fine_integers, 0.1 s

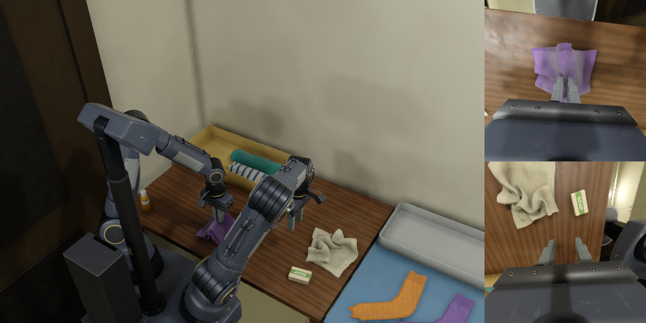R 417 -255 172, -9 0 -100, -100 0 9, 39. L 363 27 90, 0 0 -100, 0 100 0, 7. Base. Camera -607 -828 1376, 62 47 -63, 57 -82 -5
41661,-25513,17191,21727,-21740,-947,3880,36317,2721,8969,7,-31397,-21,730,0,0,0

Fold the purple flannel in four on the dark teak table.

41669,-25517,17179,21728,-21741,-948,3880,36503,2762,11052,3,-31395,-26,757,-3,2,1
